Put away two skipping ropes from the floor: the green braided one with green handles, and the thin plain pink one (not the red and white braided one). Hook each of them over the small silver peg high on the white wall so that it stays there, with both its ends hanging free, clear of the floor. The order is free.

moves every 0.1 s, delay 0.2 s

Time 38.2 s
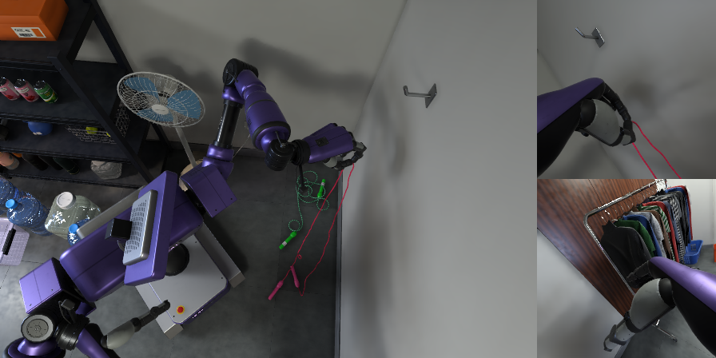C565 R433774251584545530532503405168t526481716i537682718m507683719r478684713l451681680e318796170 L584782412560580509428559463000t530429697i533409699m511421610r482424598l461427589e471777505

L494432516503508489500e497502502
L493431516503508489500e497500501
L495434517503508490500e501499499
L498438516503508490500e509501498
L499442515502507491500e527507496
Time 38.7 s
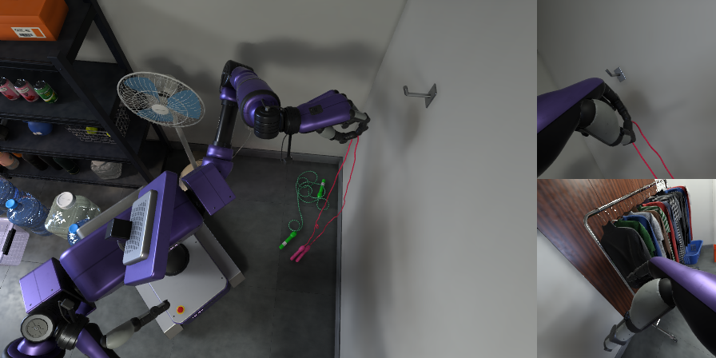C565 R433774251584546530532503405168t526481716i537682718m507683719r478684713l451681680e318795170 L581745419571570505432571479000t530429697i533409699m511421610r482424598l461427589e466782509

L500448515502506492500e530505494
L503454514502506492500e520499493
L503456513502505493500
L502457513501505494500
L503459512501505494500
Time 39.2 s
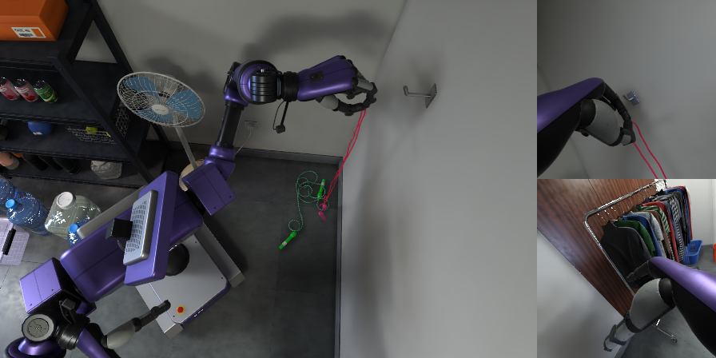C565 R433774251584546530532503405168t526481716i537682718m507683719r478684713l451681680e318795170 L582717426577564500437577492000t530429697i533409699m511421610r482424598l461427589e472783508

L505463512501505494500
L506465511501504495500
L506466510501504495500
L506468509501503495500
L505473508500503496500
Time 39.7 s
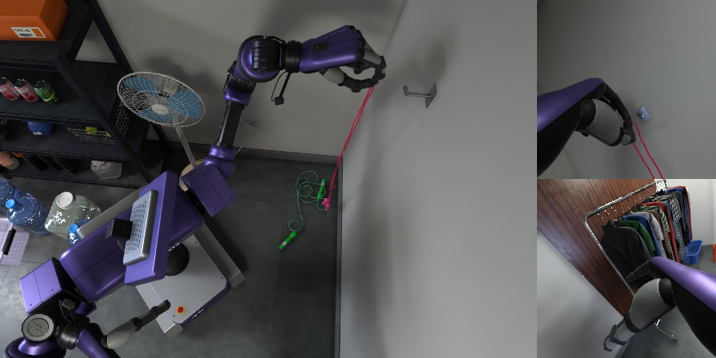C565 R433774251584545530532503405168t526481716i537682718m507683719r478684713l451681680e318795170 L584697431579561495439579502000t530429697i533409699m511421610r482424598l461427589e473777505

L504479506500502497500
L503488504
hold
hold
L500500501
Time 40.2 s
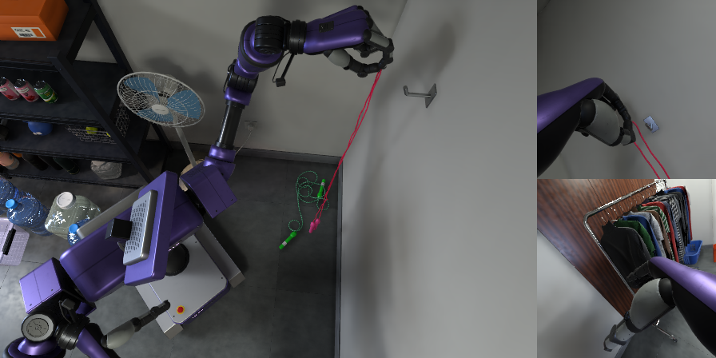C565 R433774251584545530532503405168t526481716i537682718m507683719r478684713l451681680e318795170 L586688433580560493441580505000t530429697i533409699m511421610r482424598l461427589e474773502

L499498501500500498500
hold
hold
hold
hold
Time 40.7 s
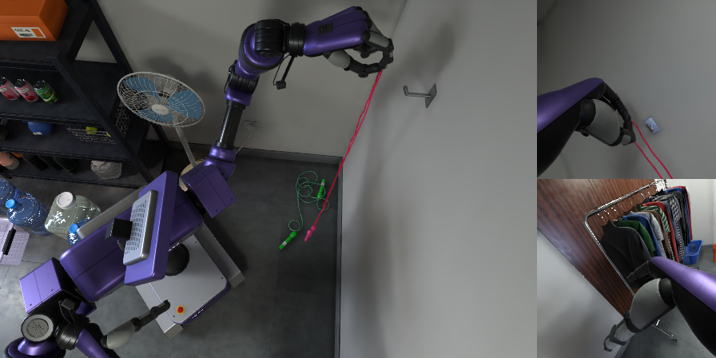C565 R433774251584546530532503405168t526481716i537682718m507683719r478684713l451681680e318795170 L586688433582557494443582505000t530429697i533409699m511421610r482424598l461427589e475775503

hold
hold
hold
hold
hold
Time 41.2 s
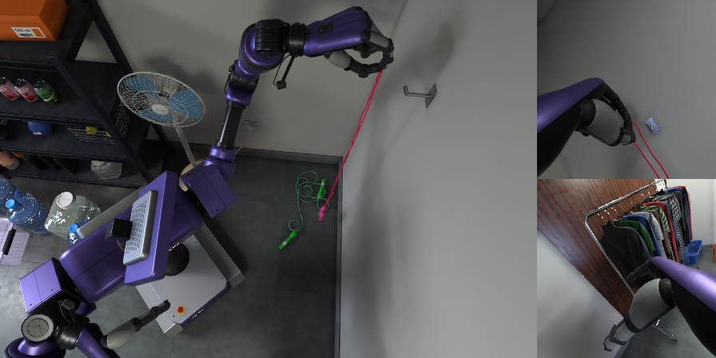C565 R433774251584546530532503405168t526481716i537682718m507683719r478684713l451681680e318795170 L586688433582558493443582505000t530429697i533409699m511421610r482424598l461427589e475775503

hold
hold
hold
hold
hold
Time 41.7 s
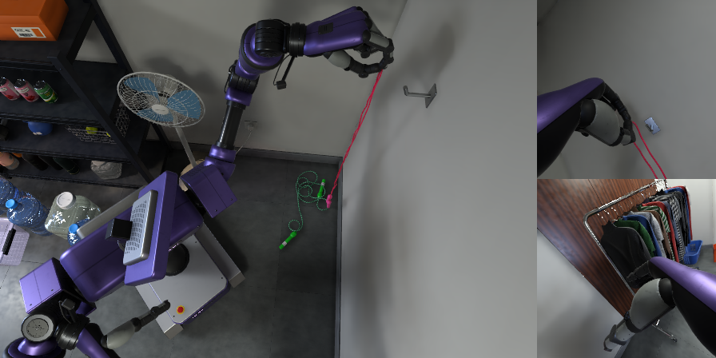C565 R433774251584546530532503405168t526481716i537682718m507683719r478684713l451681680e318795170 L586688433582558493443582505000t530429697i533409699m511421610r482424598l461427589e475775503

hold
hold
hold
hold
hold
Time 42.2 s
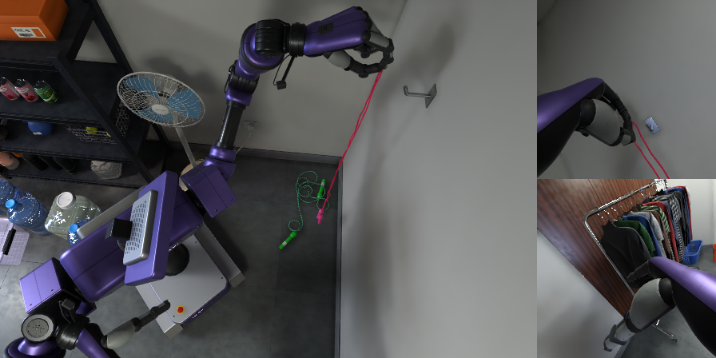C565 R433774251584546530532503405168t526481716i537682718m507683719r478684713l451681680e318795170 L586688433582558493443582505000t530429697i533409699m511421610r482424598l461427589e475775503

hold
hold
hold
hold
hold
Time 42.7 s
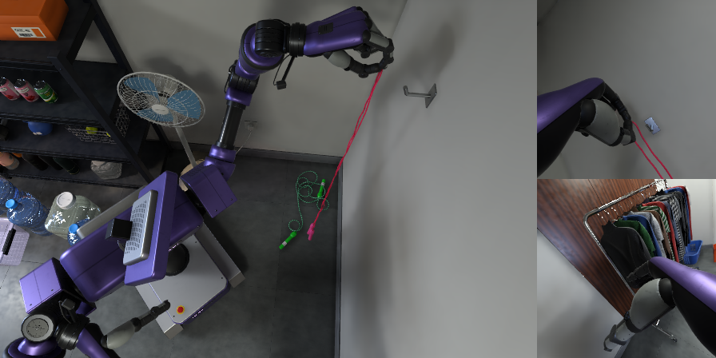C565 R433774251584546530532503405168t526481716i537682718m507683719r478684713l451681680e318795170 L586688433582558493443582505000t530429697i533409699m511421610r482424598l461427589e475775503

hold
hold
hold
hold
hold
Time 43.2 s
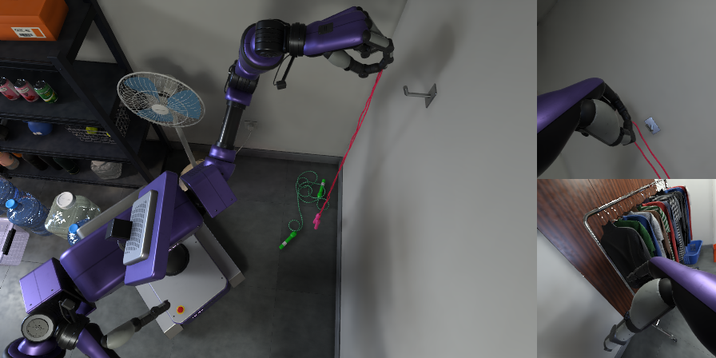C565 R433774251584546530532503405168t526481716i537682718m507683719r478684713l451681680e318795170 L586688433582558493443582505000t530429697i533409699m511421610r482424598l461427589e475775503

hold
hold
hold
hold
hold
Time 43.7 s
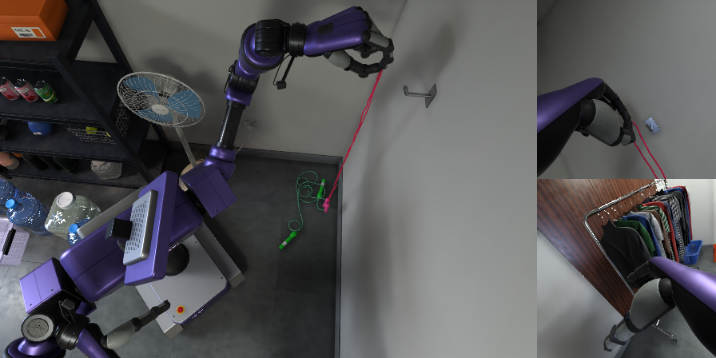C565 R433774251584546530532503405168t526481716i537682718m507683719r478684713l451681680e318795170 L586688433582558494443582505000t530429697i533409699m511421610r482424598l461427589e475775503

hold
hold
hold
hold
hold
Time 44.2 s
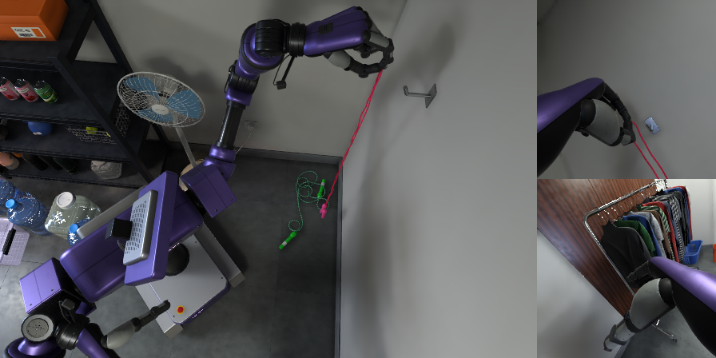C565 R433774251584546530532503405168t526481716i537682718m507683719r478684713l451681680e318795170 L586688433582558493443582505000t530429697i533409699m511421610r482424598l461427589e475775503

hold
hold
hold
hold
hold
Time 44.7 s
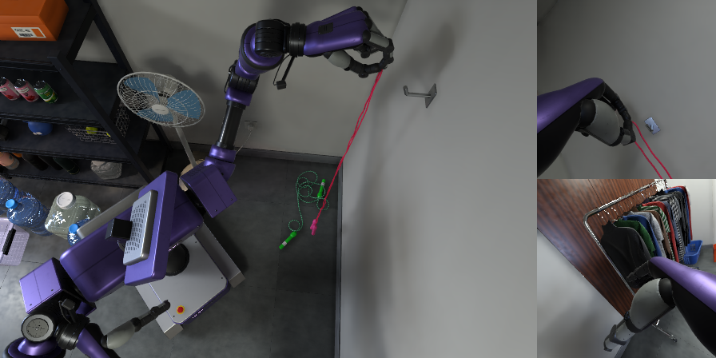C565 R433774251584546530532503405168t526481716i537682718m507683719r478684713l451681680e318795170 L586688433582558493443582505000t530429697i533409699m511421610r482424598l461427589e475775503

hold
hold
hold
hold
hold
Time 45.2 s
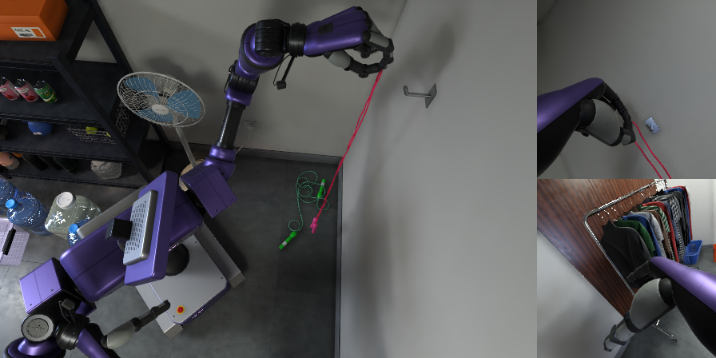C565 R433774251584546530532503405168t526481716i537682718m507683719r478684713l451681680e318795170 L586688433582558493443582505000t530429697i533409699m511421610r482424598l461427589e475775503

hold
hold
hold
hold
hold
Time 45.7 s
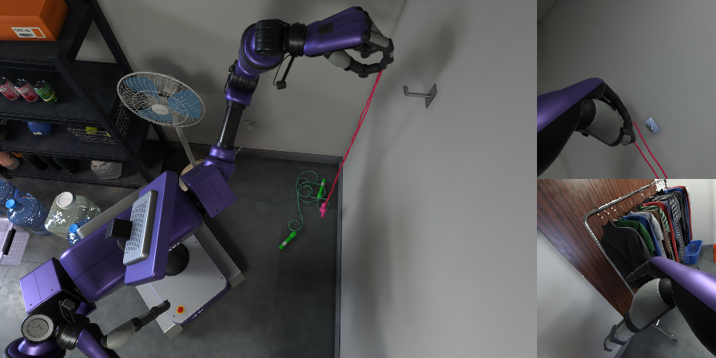C565 R433774251584546530532503405168t526481716i537682718m507683719r478684713l451681680e318795170 L586688433582558494443582505000t530429697i533409699m511421610r482424598l461427589e475775503

hold
hold
hold
hold
hold
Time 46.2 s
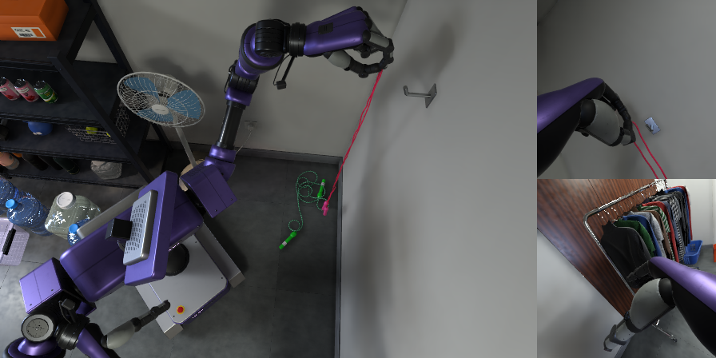C565 R433774251584546530532503405168t526481716i537682718m507683719r478684713l451681680e318795170 L586688433582558493443582505000t530429697i533409699m511421610r482424598l461427589e475775503

hold
hold
hold
hold
hold
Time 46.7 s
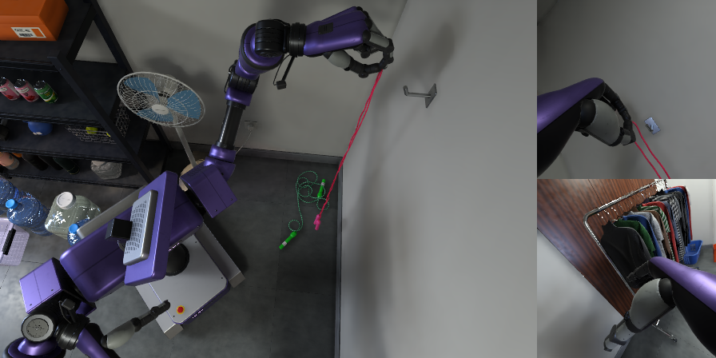C565 R433774251584546530532503405168t526481716i537682718m507683719r478684713l451681680e318795170 L586688433582558493443582505000t530429697i533409699m511421610r482424598l461427589e475775503

hold
hold
hold
hold
hold
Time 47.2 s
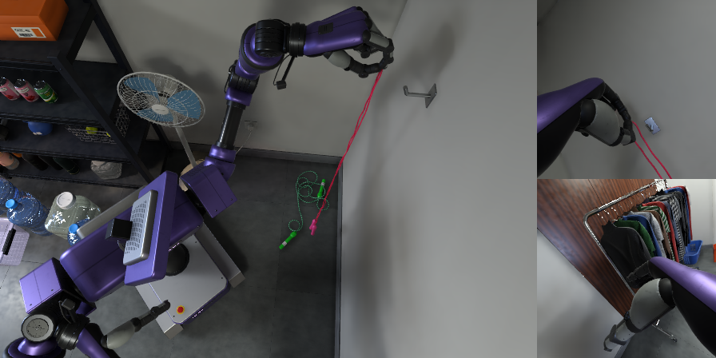C565 R433774251584546530532503405168t526481716i537682718m507683719r478684713l451681680e318795170 L586688433582558493443582505000t530429697i533409699m511421610r482424598l461427589e475775503

hold
hold
hold
hold
hold
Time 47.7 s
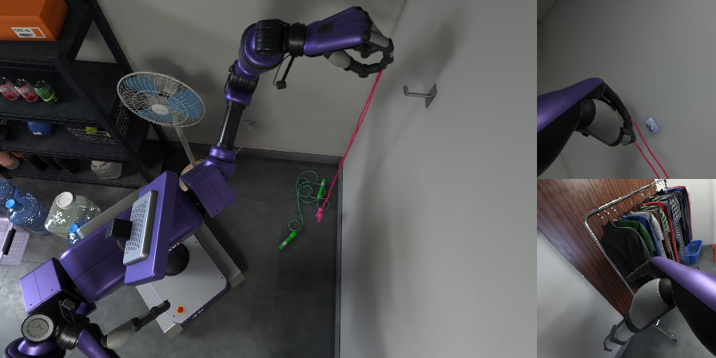C565 R433774251584546530532503405168t526481716i537682718m507683719r478684713l451681680e318795170 L586688433582558493443582505000t530429697i533409699m511421610r482424598l461427589e475775503

hold
hold
hold
hold
hold
